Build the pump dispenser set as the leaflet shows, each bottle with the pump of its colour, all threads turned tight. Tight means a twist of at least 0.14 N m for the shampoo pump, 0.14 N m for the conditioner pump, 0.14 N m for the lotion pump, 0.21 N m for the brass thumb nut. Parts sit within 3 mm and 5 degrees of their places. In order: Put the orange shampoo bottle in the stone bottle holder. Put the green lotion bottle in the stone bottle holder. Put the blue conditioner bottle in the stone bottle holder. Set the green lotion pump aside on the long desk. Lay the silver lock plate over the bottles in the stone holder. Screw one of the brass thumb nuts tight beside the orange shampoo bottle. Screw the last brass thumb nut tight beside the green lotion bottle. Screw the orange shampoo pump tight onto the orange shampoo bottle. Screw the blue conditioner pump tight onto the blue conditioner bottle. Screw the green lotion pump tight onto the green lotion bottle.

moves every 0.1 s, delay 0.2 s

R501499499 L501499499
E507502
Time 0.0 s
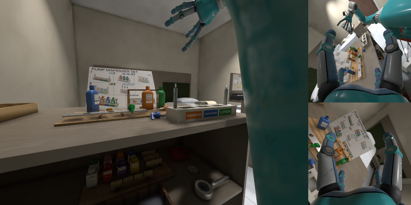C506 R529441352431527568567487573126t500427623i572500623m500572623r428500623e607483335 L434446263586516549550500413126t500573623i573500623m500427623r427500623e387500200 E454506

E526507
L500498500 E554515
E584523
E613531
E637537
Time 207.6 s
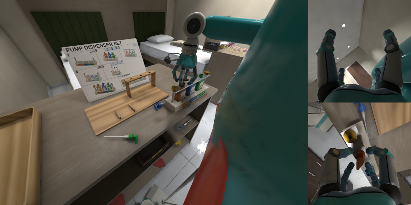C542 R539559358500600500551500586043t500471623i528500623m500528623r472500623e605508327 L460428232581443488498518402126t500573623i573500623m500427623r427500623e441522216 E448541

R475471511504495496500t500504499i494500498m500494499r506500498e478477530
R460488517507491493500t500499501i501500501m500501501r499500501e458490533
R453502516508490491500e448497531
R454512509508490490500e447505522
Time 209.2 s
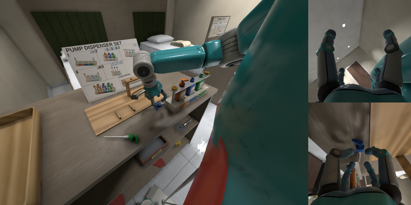C542 R509582349524593527520468593038t500474623i525500623m500526623r475500623e568519336 L460428232581443488498518402126t500573623i573500623m500427623r427500623e441522216 E448541

hold
R502506504493500500500t500501500i499500500m500499500r501500500
R504513508488500500500
R505515509491500500500
R505514507
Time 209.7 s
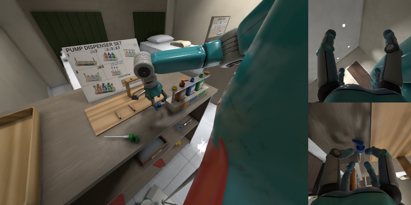C541 R509584350524594523520472594038t500474623i525500623m500525623r475500623e568519337 L460428232581443488498518402126t500573623i573500623m500427623r427500623e441522216 E448541

R504513504e500501500
R504512502
R503509502
R502506501
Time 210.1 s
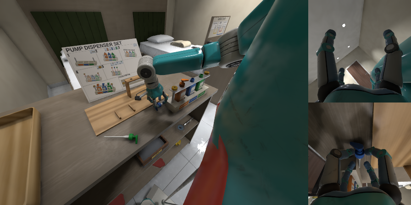C542 R511590352524596515519480596036t500475623i525500623m500525623r475500623e568520336 L460428232581443488498518402126t500573623i573500623m500427623r427500623e441522216 E448541

R502503500
hold
Rr499500500
Rt500504500m500495500r503500500
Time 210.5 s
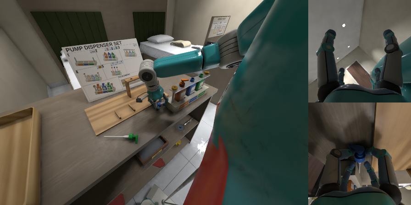C542 R512593353524596516520480596036t500475623i525500623m500525623r476500623e568520336 L460428232581443488498518402126t500573623i573500623m500427623r427500623e441522216 E448541

Rt500512500m500488500r511500500
Rt500512500m500488500r511500500
R500499500t500503499i493500499m500494498r505500499
Rt500506495i484500495m500488493r508500495
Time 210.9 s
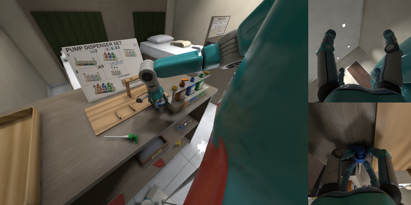C542 R512594353524596516520480596028t500480623i525500623m500521624r479500623e568520336 L460428232581443488498518402126t500573623i573500623m500427623r427500623e441522216 E448541

Rt500512492i478500491m500482489r514500491
Rt500513492i481500491m500483490r514500491
R500500499
Rt500512494r512500493
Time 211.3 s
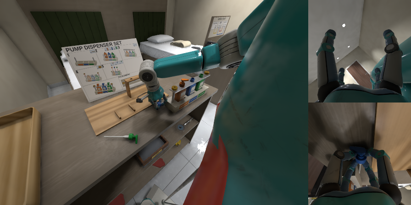C542 R512594353524596516519479596021t500482623i521500623m500516623r486500621e568520336 L460428232581443488498518402126t500573623i573500623m500427623r427500623e441522216 E448541

R501500499
R501500499
hold
hold
Ri482499492m499485492r511499494
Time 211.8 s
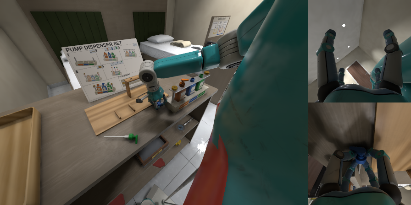C542 R512594353524596516519479596020t500482622i520500622m500516622r487500621e568520336 L460428232581443488498518402126t500573623i573500623m500427623r427500623e441522216 E448541

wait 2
R498490501i482499491m499485492r511499494
R494477502500501501500i482499491m499485492r511498494
R494462504501502502500i482498491m499485492r511498494
R498451504502502503500t500513494i481498491m499486493r509498495
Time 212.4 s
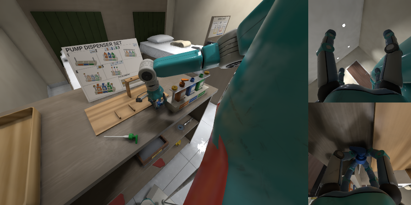C542 R511592354524596516519480596020t500482622i520500622m500515622r487500621e568520336 L460428232581443488498518402126t500573623i573500623m500427623r427500623e441522216 E448541

R502444503503503504500i481498491m499486493r508498496
R506441502503503505500i481498490m499487493r508498496e518476513
R507441501503503505500i481498490m499487493r508498496e517473513
R507440501503503506500t500513493i480498490m499487493r508497496e516470513
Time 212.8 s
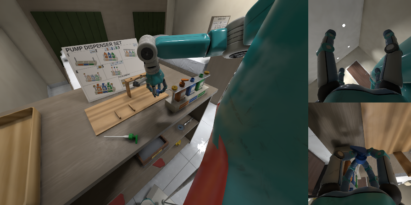C542 R510571355519597518523478595019t500482622i521500622m500515621r488500620e571514340 L460428232581443488498518402126t500573623i573500623m500427623r427500623e441522216 E448541

R506441501503504506500i480497490m499487493r507497496e514470512
R507442502503504507500i480497490m499487493r507497496
R510450509505506512500i480497490m499487493r507497496
R513461516507510518500t500512494i480497490m499487494r507497497
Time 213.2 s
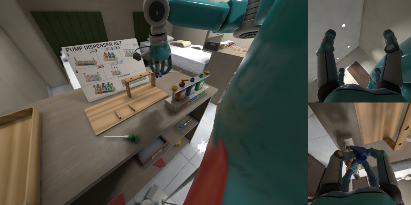C542 R513545356511597522530476592019t500483622i521500622m500515621r488500620e579501346 L460428232581443488498518402126t500573623i573500623m500427623r427500623e441522216 E448541

R513475520508512523500i480497490m499487494r507497497
R513487522508512525500i480497490m499488494r507497497
R513495523507511526500i480497489m499487493r507496496e545506470
R513499522505511527500t500513493i480496489m499487493r507496496
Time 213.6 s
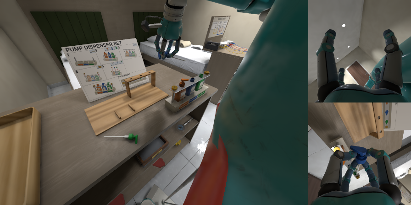C542 R517531363488594531550478584019t500483622i521500622m500515622r488500620e593491344 L460428232581443488498518402126t500573623i573500623m500427623r427500623e441522216 E448541

R516500518504510528500i480496489m499488493r507496496
R519500514503510528500i480496490m499488494r507496497
R522501508501509528500i480496490m499488494r507496497
R524501503500508528500i480496490m499488494r507496497
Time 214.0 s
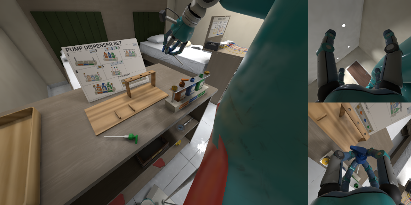C542 R524531373454578543569501572019t500483622i521500622m500515621r488500620e614501324 L460428232581443488498518402126t500573623i573500623m500427623r427500623e441522216 E448541

R527502497499507529500i480496489m499488494r507496496
R529502492498505529500i480496489m499488494r507496496
R531501489497504529500i480496489m499488494r507496496
R534501489496504529500i480496489m499489494r506495496e503517444
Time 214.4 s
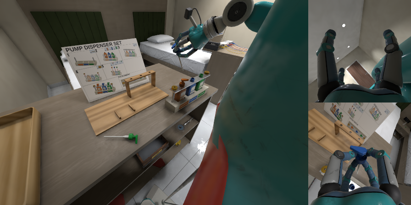C542 R533531373433558547570529565019t500483622i521500622m500515622r488500621e622509305 L460428232581443488498518402126t500573623i573500623m500427623r427500623e441522216 E448541

R537504492495503528500i480496489m499489494r506495497e486532447
R536505494495500525500i480496489r506495497e477534458
R530504498498499517500i480496489r506495497e481522477
R521504502500499509500i480495489m499489495r506495497e490511492
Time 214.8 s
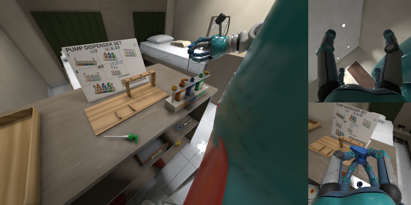C541 R548532370417530548555560558019t500483622i521500622m500515621r488500620e623517281 L460428232581443488498518402126t500573623i573500623m500427623r427500623e441522216 E448541

R512503503i480495489m499489495r506495497e496504499
R505501502i480495489m499489495r506495497
Ri480495489m499489495r506495497
Ri480495489m499489495r506495497
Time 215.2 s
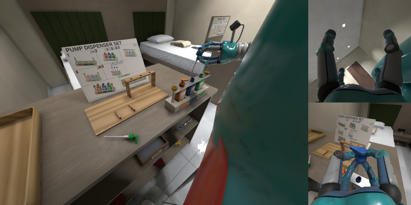C542 R556534370414520547547566558019t500483622i521500622m500515622r488500620e618524275 L460428232581443488498518402126t500573623i573500623m500427623r427500623e441522216 E448541

Ri480495489m499489495r506495497
Ri480495489m499489495r506495497
Ri480495489m499489495r506495497
Ri480495489m499489495r506495497
Ri480495489m499489495r506495497
Ri480495489m499489495r506495497
Ri480495489m499489495r506495497
Ri480495489m499489495r506495497
R501500499500500496500i480495489m499490495r506495497
R500500498500500492500i480495489m499490495r506495497
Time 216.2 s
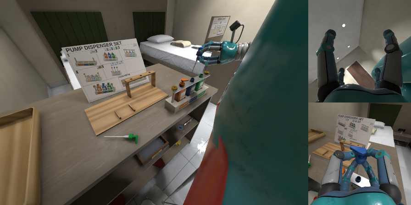C542 R556534370414520547547566558019t500483622i520500622m500515622r488500620e618524275 L460428232581443488498518402126t500573623i573500623m500427623r427500623e441522216 E448541

R500499498501500490500i480495489m499490495r506495497
R500499499501500490500i480495490m499490495r506495497
Ri480495489m499490495r506495497
R500499500500500498500i480495489m499490495r506495497
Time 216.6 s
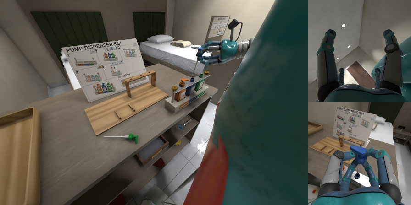C542 R556534370417529547554560559019t500483622i520500622m500515622r488500620e621520276 L460428232581443488498518402126t500573623i573500623m500427623r427500623e441522216 E448541

R501501500i480495489m499490495r506495497
R501503500i480495489m499490495r506495497
R500506499i480495489m499490495r506495497
R500508499i480495489m499490495r506495497
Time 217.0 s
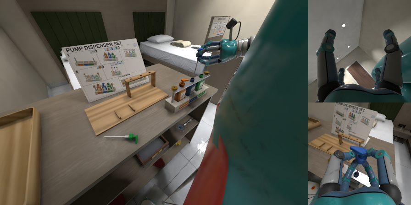C542 R556535370418532547557558559019t500483622i520500622m500515622r488500620e623518276 L460428232581443488498518402126t500573623i573500623m500427623r427500623e441522216 E448541

R500512500i480495489m499490495r506495497
R500516500i480495489m499490495r506495497
R500520500t500514492i480495489m499490495r506495497
R500521499i480495489m499490495r506495497
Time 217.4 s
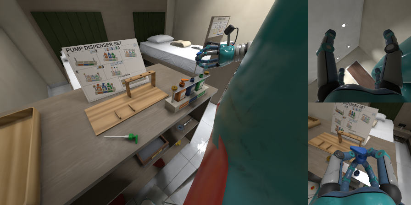C542 R556540370418532547557558559019t500483622i520500622m500515622r488500620e621520276 L460428232581443488498518402126t500573623i573500623m500427623r427500623e441522216 E448541

R500522499i480495489m499490495r506495497
R500522500i480495490m499490496r506495497
R500520500i480495490m499490496r506495497
R501516500i480495490m499490496r507495497
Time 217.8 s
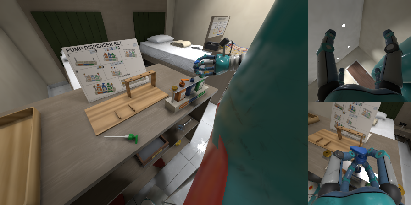C542 R556549370418532547556558559019t500483622i521500622m500515622r488500620e617524275 L460428232581443488498518402126t500573623i573500623m500427623r427500623e441522216 E448541

R501511500i480495490m499490495r507495497
R500508500i480495490m499489495r507495497
R500506499i480495490m499489495r507495497
R500503499i480495490m499490495r507495497
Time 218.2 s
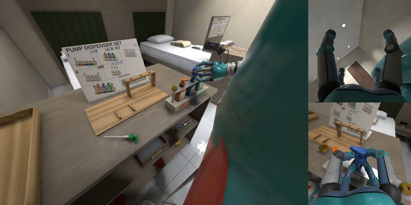C542 R556556370418532547557558559019t500483622i521500622m500515622r488500621e614527275 L460428232581443488498518402126t500573623i573500623m500427623r427500623e441522216 E448541

R500501500i480495490m499490495r507495497
Ri480495489m499490495r507495496
Ri480495490m499490495r507495496
Ri480495490m499490495r507495496
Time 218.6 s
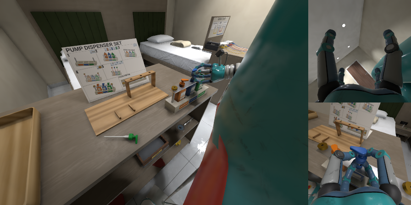C542 R556558370418532547557558559019t500483622i521500622m500515622r488500621e613528275 L460428232581443488498518402126t500573623i573500623m500427623r427500623e441522216 E448541

Rt500511494i483498492m499492496r505497497
Rt500504498i493498498m500497499r502498499
R501499500t500499500i501500500m500501500r499500500
Rt500498500i502500500m500502500r498500500
Rt500498500i502500500m500503500r497500500
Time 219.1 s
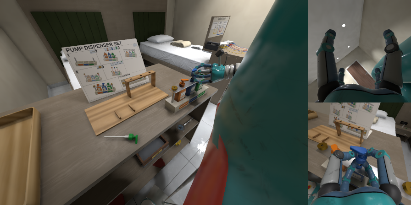C542 R556558370418532547557558559021t500481622i522500623m500516622r487500621e613528275 L460428232581443488498518402126t500573623i573500623m500427623r427500623e441522216 E448541

Rt500497500i503500500m500504500r496500500
Rt500491500i509500500m500512500r487500501
Ri509500501m500511501r487500502
Rt500494501i504500501
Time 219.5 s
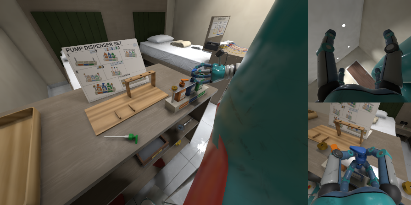C542 R556558370418532547557558559028t500478622i525500623m500519622r484500621e613528275 L460428232581443488498518402126t500573623i573500623m500427623r427500623e441522216 E448541

Rr494500501
Ri498500500
hold
R501500501
R501501501
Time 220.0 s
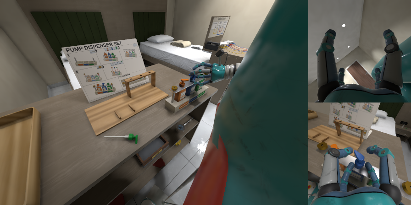C542 R556558370418532547557558559045t500470623i530500623m500529623r471500623e613528275 L460428232581443488498518402126t500573623i573500623m500427623r427500623e441522216 E448541

R501500501
hold
R501499500
R505497497502499498500
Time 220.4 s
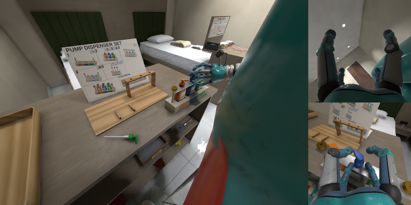C542 R556558370418532547557558559045t500470623i530500623m500529623r471500623e613528275 L460428232581443488498518402126t500573623i573500623m500427623r427500623e441522216 E448541

R509493495505497494500
R510488494514492485500
R509484495522487476500
R505484497527483471500
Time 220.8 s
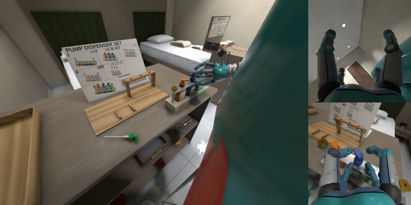C542 R559557369419535547558550564045t500470623i530500623m500529623r471500623e614527274 L460428232581443488498518402126t500573623i573500623m500427623r427500623e441522216 E448541

R502486499527480470500
R501489500526478470500
R500491500526476471500
R499494500525475472500
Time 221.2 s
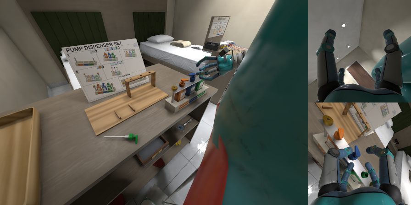C542 R561551368425551543547496588045t500470623i530500623m500529623r471500623e621520276 L460428232581443488498518402126t500573623i573500623m500427623r427500623e441522216 E448541

R498494501523474472500
R498495501522472473500
R498496501521470474500
R498497502520469474500
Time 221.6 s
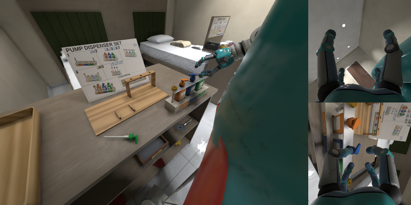C542 R560549368435566538501451587045t500470623i530500623m500529623r471500623e627512282 L460428232581443488498518402126t500573623i573500623m500427623r427500623e441522216 E448541

R497497502518468475500
R497498502517466476500
R498498502516465476500
R498498502514464477500
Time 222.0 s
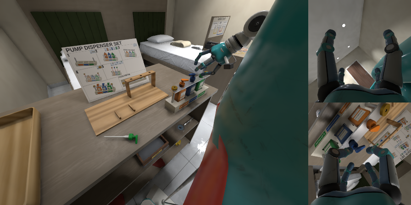C542 R559549369446579531444440557045t500470623i530500623m500529623r471500623e630503293 L460428232581443488498518402126t500573623i573500623m500427623r427500623e441522216 E448541

R497498502513463478500t500501500i499500500r501500500
R496498502511461479500
R496498502510460480500
R497499502508460481500
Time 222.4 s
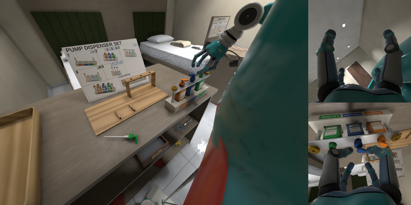C542 R558549369461589523409459504045t500471623i529500623m500529623r471500623e630491305 L460428232581443488498518402126t500573623i573500623m500427623r427500623e441522216 E448541

R496499502506459482500
R496498502505459483500
R496498503504458483500
R496499502501457484500
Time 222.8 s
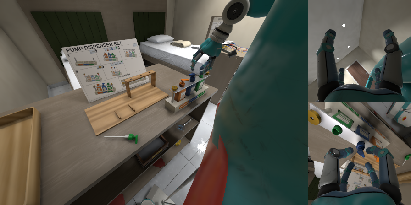C542 R557549370475596514417486445044t500471623i529500623m500529623r472500623e626480318 L460428232581443488498518402126t500573623i573500623m500427623r427500623e441522216 E448541

R496499503499457486500
R496499502498457487500
R497499502497459489500
R498499501497473493500
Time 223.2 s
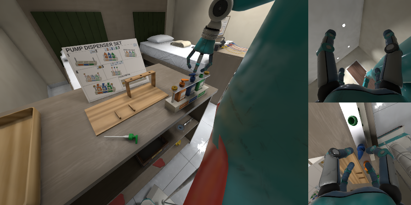C542 R556550371491600504465501406044t500471623i529500623m500529623r472500623e618471329 L460428232581443488498518402126t500573623i573500623m500427623r427500623e441522216 E448541

R499499500499489497500
hold
hold
hold
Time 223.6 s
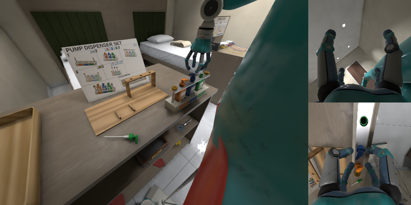C542 R555550371500600500498500400044t500471623i529500623m500529623r472500623e612468335 L460428232581443488498518402126t500573623i573500623m500427623r427500623e441522216 E448541

hold
R501503499500515500500
R501507498500530500500
R501508497500535501500
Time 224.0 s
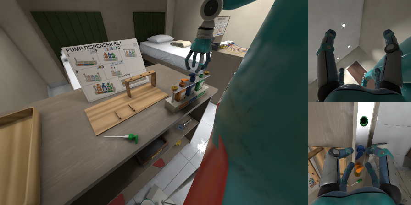C542 R555550371500600500495500400044t500471623i529500623m500529623r472500623e612468335 L460428232581443488498518402126t500573623i573500623m500427623r427500623e441522216 E448541

R501509497500533501500
R500513498500521500500
R500518499500508500500
R500517500
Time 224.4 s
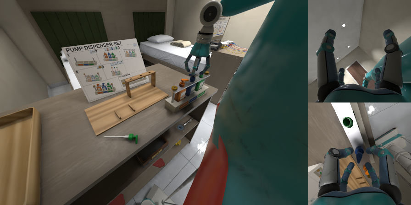C542 R555554370500600500449500414044t500471623i529500623m500529623r472500623e612472334 L460428232581443488498518402126t500573623i573500623m500427623r427500623e441522216 E448541

R501514500
R501510500
R500507499t500505500i495500500m500496500r504500500
R500503499t500512500i488500500m500488500r511500500
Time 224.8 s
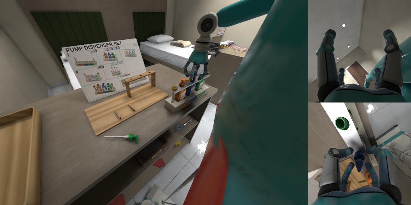C542 R555562370499600500447500415044t500471623i529500623m500529623r472500623e612479334 L460428232581443488498518402126t500573623i573500623m500427623r427500623e441522216 E448541

Rt500513500i487500500m500488500r511500500
Rt500506500i492500500m500488500r511500500
Rt500505500i494500500m500494500r505500500
Rt500505498i493500497m500494497r505500498
